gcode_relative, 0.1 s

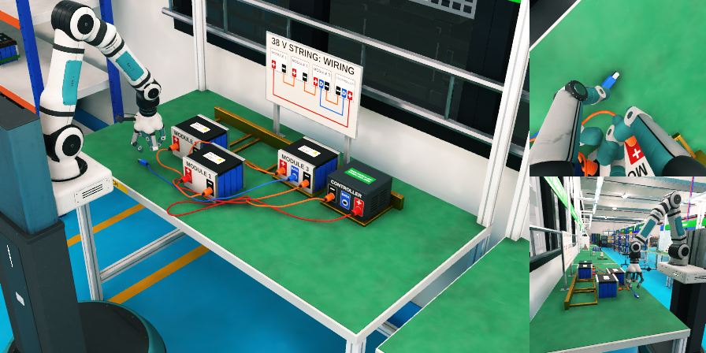R 449 100 75, 5 18 -98, 100 -4 4, 32, tips 0 -31 147, -20 6 93, 12 16 147, -12 17 147, -26 -8 108. Base. Camera -843 -1760 1394, 60 59 -54, 71 -71 1

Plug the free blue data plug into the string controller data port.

G91 G1 X1.0 Y1.5 Z-10.2 A-0.6 B-0.6 C0.4 S31.5
